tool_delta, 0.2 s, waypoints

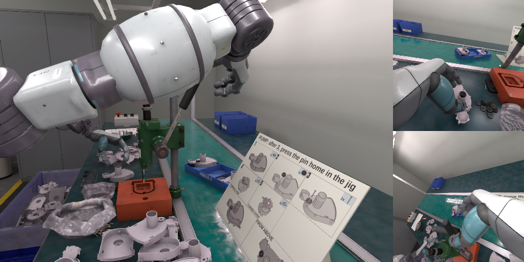R 31 29 714, -64 42 64, 76 36 54, 72, tips 22 12 153, 30 104 155, 6 105 155. L -355 394 1079, 34 78 -53, -84 1 -54, 51, tips 21 -22 153, 34 -94 155, 9 -94 155. Base. Camera 1231, 0 23 97, 100 -1 0

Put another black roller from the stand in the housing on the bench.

R500500500500500500501t500500500i500500500m500500500 L502500477500500500501t500500500i500500500m500500500 B500500500
